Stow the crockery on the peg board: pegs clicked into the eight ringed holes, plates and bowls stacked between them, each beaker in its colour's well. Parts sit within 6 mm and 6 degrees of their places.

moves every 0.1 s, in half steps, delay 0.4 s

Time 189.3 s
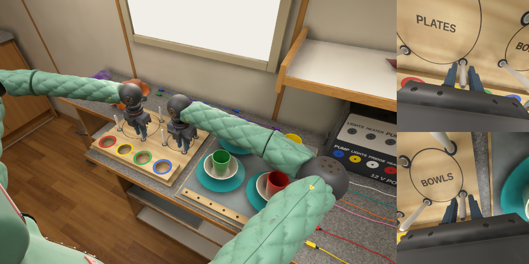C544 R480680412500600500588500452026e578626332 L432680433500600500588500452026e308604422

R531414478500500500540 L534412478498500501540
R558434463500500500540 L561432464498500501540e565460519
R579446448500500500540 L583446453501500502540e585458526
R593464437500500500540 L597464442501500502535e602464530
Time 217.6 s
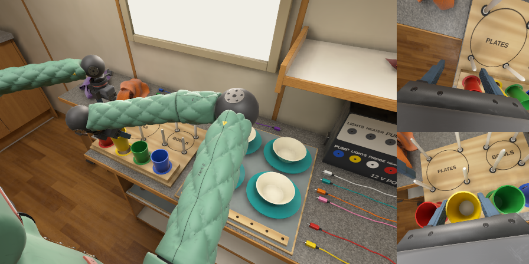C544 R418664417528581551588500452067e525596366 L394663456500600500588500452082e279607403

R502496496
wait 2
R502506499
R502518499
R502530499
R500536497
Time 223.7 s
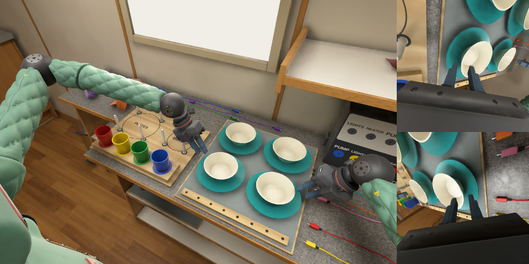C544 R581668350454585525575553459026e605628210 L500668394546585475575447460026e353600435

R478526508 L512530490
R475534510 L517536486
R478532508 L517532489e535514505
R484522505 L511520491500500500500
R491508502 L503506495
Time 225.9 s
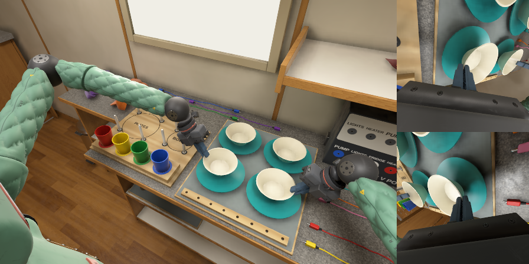C544 R573666355454585525575553459003e607629214 L502665394546585475575448459003e356599435

R423486576e509500603 L428466576e426520488
R421490574e506500603 L427472575e432518486
R421492574e503502606 L427478575e435522486
R423494573e499502607 L427484575e439520485
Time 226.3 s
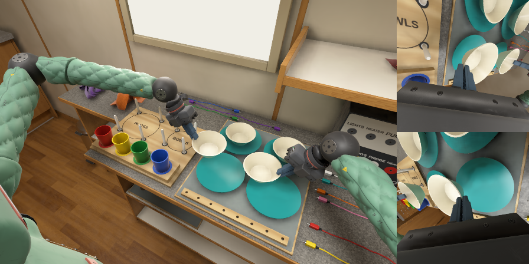C544 R559660370454585525575552459003e609627230 L489655409546585475575447459003e339598432

R423498573e495502607 L428500577e445524486
R424498572e490502608 L431516574e451530488
R426500573e486502607 L443536560
R429500568e484504601 L457552543
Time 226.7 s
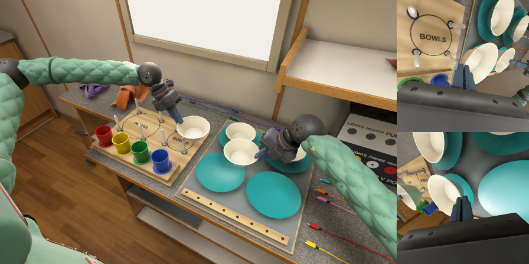C544 R543659385454585525575552459003e610626250 L474652425546585475575447459003e324602428

R446504551e485506579 L476552522
R467502529e489506550 L491538508
R486502509e495508525 L500518497
Re495508517 L502502496
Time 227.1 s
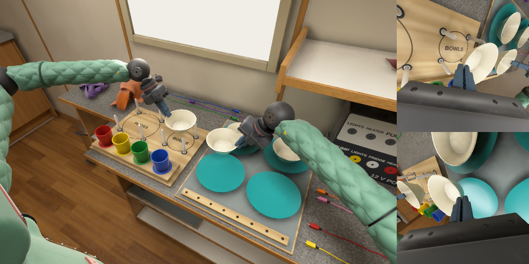C544 R528660400454585525575552459003e607626271 L463660437546585475575447460003e314608426

R500494497
hold
hold
hold
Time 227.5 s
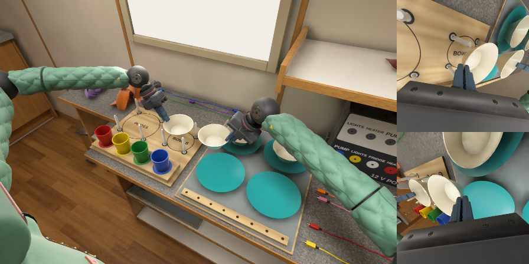C544 R525661403454585525575552459003e606625276 L462664437546585475575448459003e313609425

R502498496 L500496497
L502496496
hold
hold
hold
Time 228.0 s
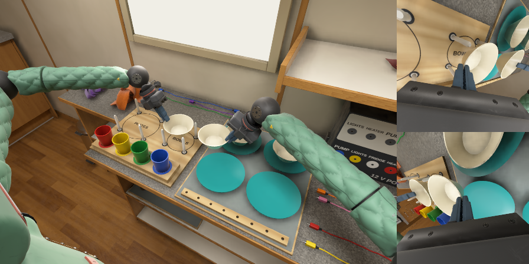C544 R525661403454585525575552459003e606626276 L462665437546585475575448460003e313610426

L499510498497500497500
R500496497 L499526498
R500490497 L499546498497500497500
R497484500 L499552498
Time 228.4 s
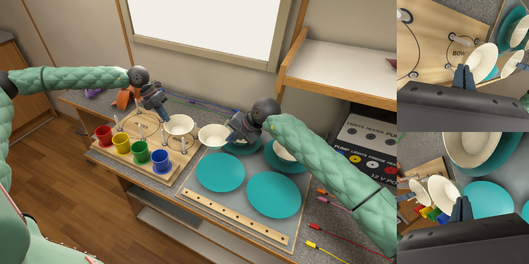C544 R526661403454585525575553459003e606626276 L463665437546585475575448459003e314610426

R488482504 L497546497
R473484511 L497530497502500499512
R456488523e486492550 L500514497
R442490529 L499500498e511500504
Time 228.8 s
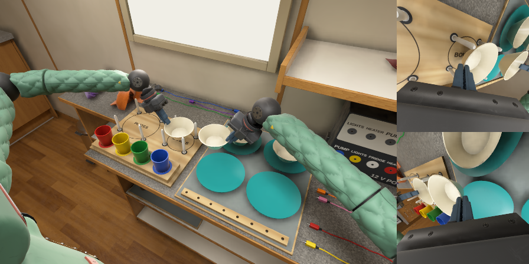C544 R526660403454585525575553459003e606625276 L463672437547584474574446460003e313614426

R429488537 L494486502
R426486539 L487472506
R426486539 L484454505
R427488536 L481440508
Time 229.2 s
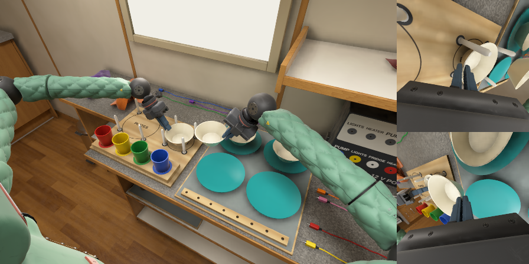C544 R517658407454585525575552459003e604623284 L463678437548584474574446460015e313616426

R430490534e468494572 L470428514e485482491
R436492532e469494566 L460428520e480482488
R447498527e473500556 L455442521e480488488
R461510519 L460470520
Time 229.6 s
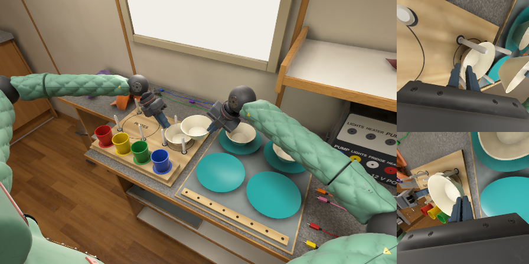C544 R502656416454585525575552459003e599622298 L459670439548584474574446460015e310614424

R474526513 L474492513
R485540507 L487508506
R493536501 L499510498
R497524497 L500502497
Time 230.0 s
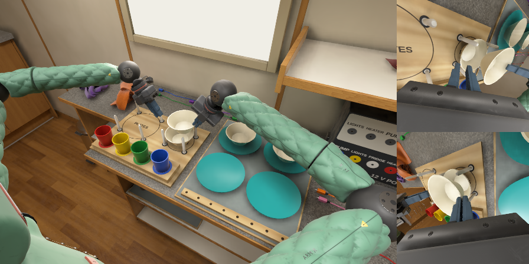C544 R491657422454585525575552459003e594620309 L451659443548584474574445460015e304611421

R499510496
hold
hold
hold
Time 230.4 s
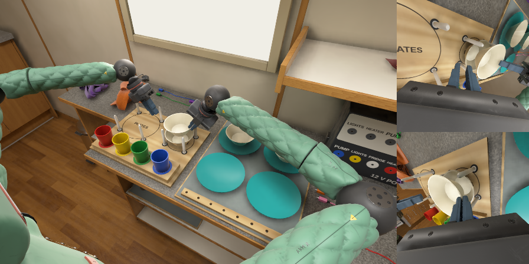C544 R488664423454585525575552459003e593624311 L449661445548584474574446460015e302612420

R502504499503500503500 L505486496
R502516499503500507500 L510476497
R503534497 L529466494
R503542497e497524505 L549466494
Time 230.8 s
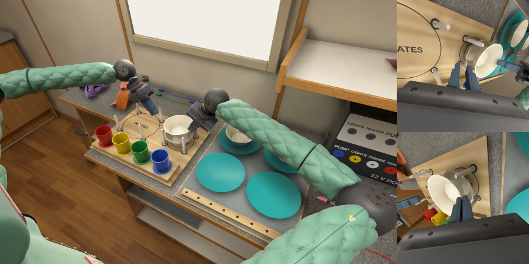C544 R488665423454585525575552459003e593624311 L449661445548584474574446460015e302612420

R502538499e495520507 L569470493e572478532
R500524497500500500512 L581478491500500500511
R500510497 L589484489
R502500496 L589492489501500502500
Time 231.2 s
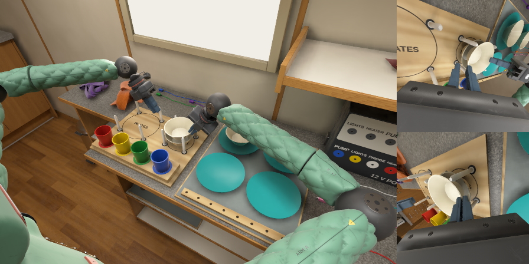C544 R489671423451583526573555460003e593629309 L454655444548584474574446460015e307610422

R509484492 L589496489e595490531
R518470488502500499511 L588500491e594490527
R539466481502502499500 L586500489e591494524
R559472478500504500500 L589502489
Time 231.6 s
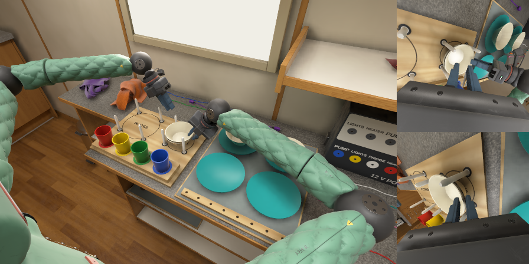C544 R489675423451583526573555460015e593630309 L474653443547584474574446460026e323606429

R585478472500508500500 L591504488
R603482468500510500500 L591508491
R609482466500510500500e529500425 L588510491501500502500e598504513
R610482464499510498500e526498427 L585514490e598504510
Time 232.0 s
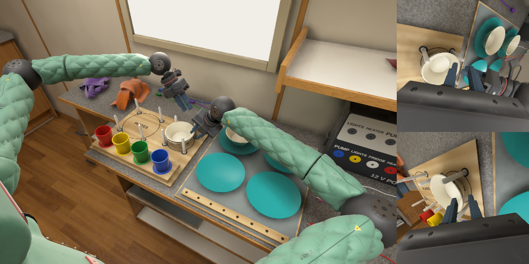C544 R498669420452584527573555459026e597628303 L493653441547584474574446460026e340603433

R610482464499510498500e523500430 L584520489e599508507
R609484466499510498500e520504432 L579528493e590524507
R609484466499510498500e517502435 L567536494502498499500e579532505
R610484467499510498500e514502437 L550542495e565532504
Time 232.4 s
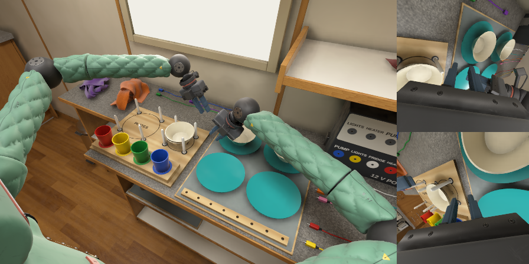C544 R521666413455584531570555453026e603627286 L511657440546585474575447459026e358602436

R607482467500510500500e510502443 L527536499e544528503
R607482467499510498500e508502447 L509526498e525526503
R609484466499512498500e507502448 L499512498e517518502
R604486467499512498500e505502455
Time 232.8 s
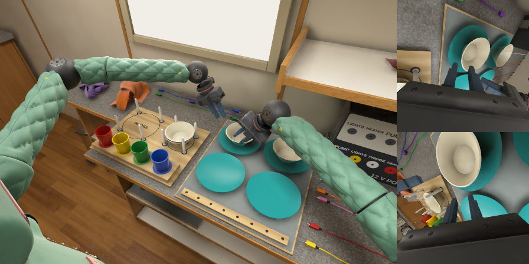C544 R545663406457584533566554448026e608627270 L525665439546585475575448460026e373606436

R610488467499514498500
R610490467499516498500
R608494469499514498500
R609502466499512498500e500506469
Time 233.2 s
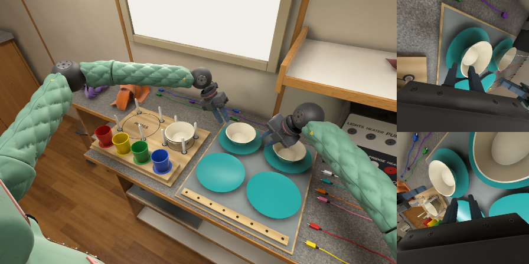C544 R565661400460584536562554443026e609626256 L526668438546585475575447460026e374607437

R600514468e501508476
R588524472e500510484
R559532480
R530530489
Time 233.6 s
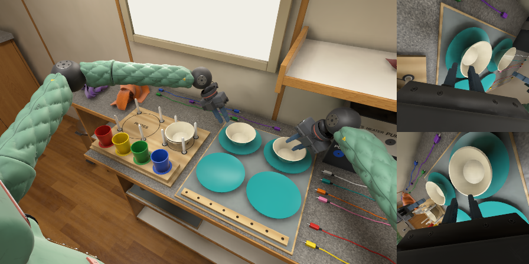C544 R591661393464585539556553436026e610627246 L526668438546585475575447460026e374607437

R506518498
hold
hold
hold
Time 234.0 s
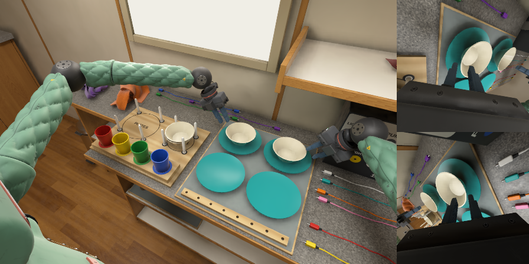C544 R602668389464585539556553436026e610628241 L526668438546585475575447460026e374607437

hold
hold
R494496499 L496496501
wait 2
R497494500
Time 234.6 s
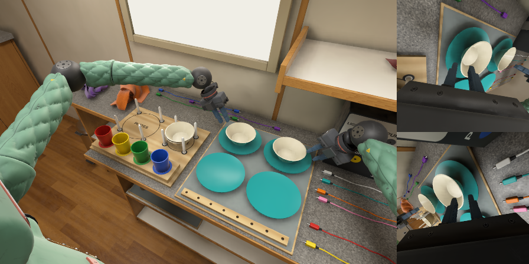C544 R602668389465585539556553436026e610628241 L526668438546585475575447460026e374607437

hold
R496496501 L496500498
R491504502 L499506496
R487514506502500499500 L502516493
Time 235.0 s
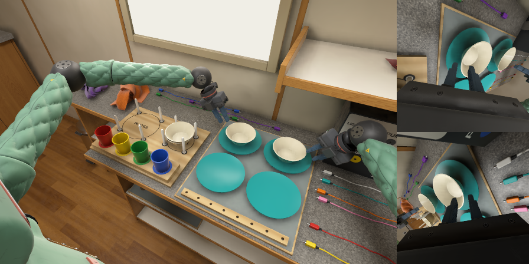C544 R602668389465585539556553436026e610628241 L525668439546585475575447460026e374607437

R483526511 L511528488
R480534516 L517536486
R481532515 L516532487
R488522510 L509522492
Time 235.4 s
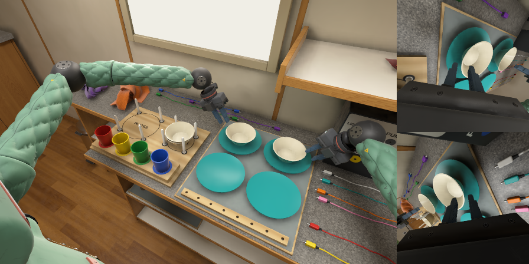C544 R600670390465585540556553437026e610629242 L526670438546585475575447460026e375608437

R493508503 L503508495
hold
hold
R497496500500500500474 L497496500500500500474
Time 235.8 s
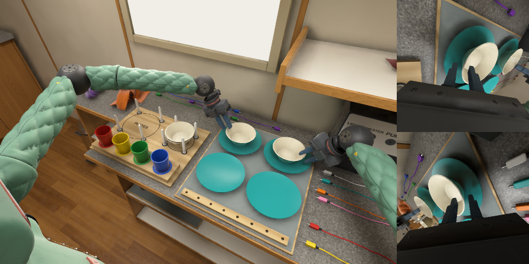C544 R598677393465585540556553437026e610631244 L529677436546585475575447460026e378612437

hold
hold
hold
hold
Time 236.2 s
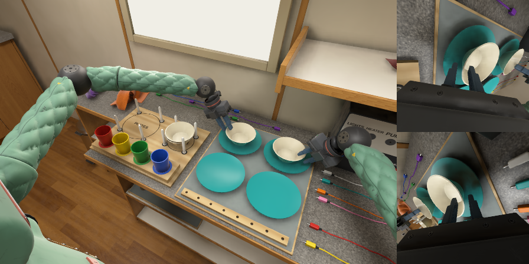C544 R598677393465585540556553437026e610631245 L529677436546585475575447460015e378612437

hold
R497492500 L497494500
R497480500 L497482500
R494462499 L494462499
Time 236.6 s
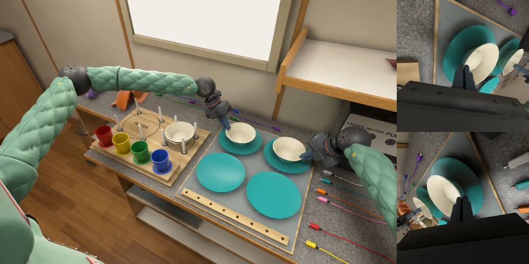C544 R598677393465585540556553437003e610632245 L529677436546585475575447460002e378612437

R481442495 L482436500e495474497
R461430490e501480507 L462418500
R432436486500494500500e502480509 L432420499
R405452482500486500500 L408436500
R394474480500484500500 L394460503
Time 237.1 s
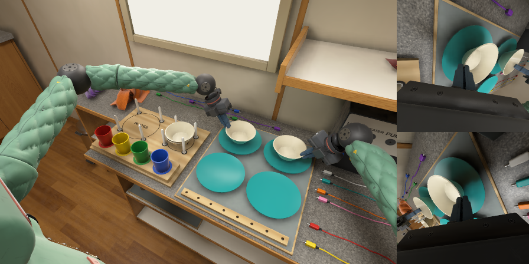C544 R595669393465585539557553437002e610630245 L527668436546585475575448460002e377608437

R390484481501484502500 L390470504
R389492487500484503500 L389474503e407502490
R386496492498482501500e500500538 L386472502e403502486
R386494505500484500500e499496552 L386474502e404506483
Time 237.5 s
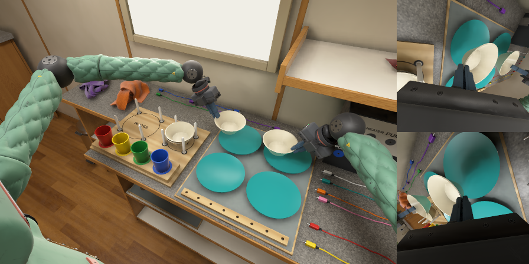C544 R579661390463585537561552441002e610626244 L511657436546585475575448459002e359602436

R387492517500484500500e497500567 L386482502e407514480
R394494532501484502500e494502582 L389494503e407518478
R396494543501484502500 L392510503e410524475
R405494551500484500500 L412536502
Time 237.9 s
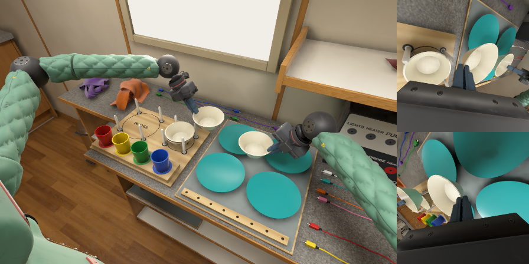C544 R554660389458585532568552449002e610626249 L486652437546585475575447460002e337602432

R412498551500484500500 L435554499
R436502539 L465554498
R461504522 L486540499
R484502508 L497520497
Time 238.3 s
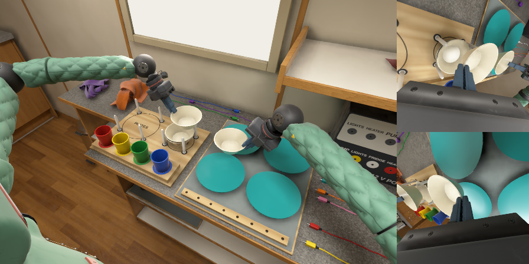C544 R535660397455585527573552456002e608625266 L467655437546585475575447460002e317605426

R494498499
hold
R500496497 L500496497
hold
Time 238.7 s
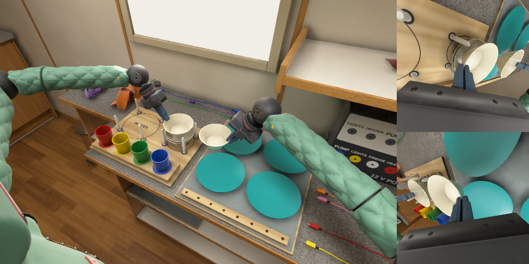C544 R525661403454585525575552459002e606626276 L462665438546585475575447460002e313610425

hold
R500498497 L502498499
R503498497 L503498497
R503498497
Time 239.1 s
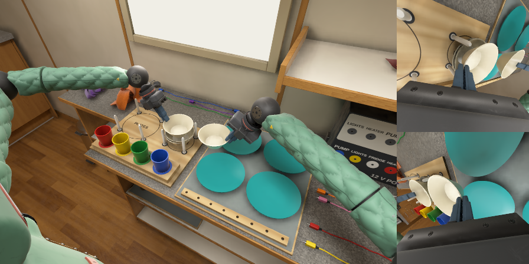C544 R525661403454585525575552459002e606626276 L462665437546585475575448460002e313610425

hold
hold
L499502496497500497500
L499512496
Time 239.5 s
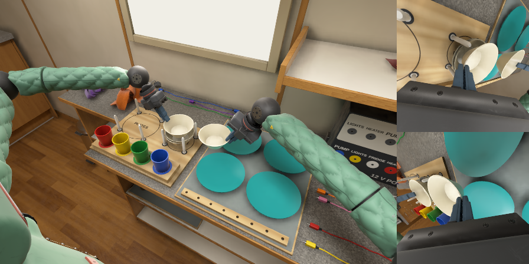C544 R526661403454585525575552459002e606626276 L463665437546585475575448460002e313610426

R497488497e498496510 L497522497497500497500e509512505
R492478494e498492510 L499528498
R469472484e496488514 L499524498
R444470479 L500518497500500500513
R422468486 L500508497
